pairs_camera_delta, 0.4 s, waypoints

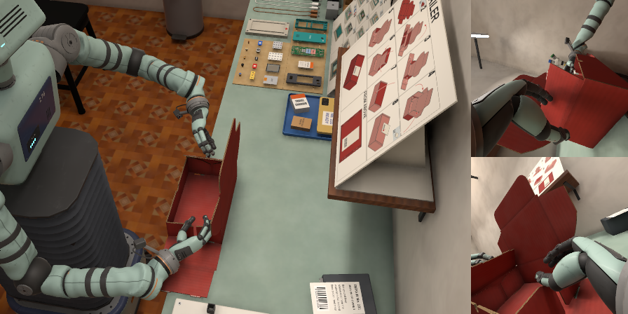R -95 162 1258, 18 -65 73, 95 -8 -30, 21, tips 16 26 103, 17 58 105, 4 60 105. L -68 -21 1370, 48 86 19, 12 -28 95, 56, tips 13 -4 104, 18 -72 105, 4 -75 105. Base. Camera 1935, -1 -64 -76

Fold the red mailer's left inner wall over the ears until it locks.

R: position x=+0 y=+1 z=+2 rotation rx=+0.3 ry=-0.4 rz=+0.3 grip=+6 thumb thumb_x=-4 thumb_y=-6 thumb_z=+1 index index_x=+0 index_y=+1 index_z=+0 middle middle_x=-1 middle_y=-1 middle_z=+0 | L: position x=-1 y=+7 z=-3 rotation rx=+0.1 ry=+0.3 rz=-0.7 grip=+2 thumb thumb_x=+0 thumb_y=-1 thumb_z=+0 index index_x=+0 index_y=-4 index_z=+0 middle middle_x=+0 middle_y=+0 middle_z=+1 | base forward=+0 left=+0 turn_left=+0.0
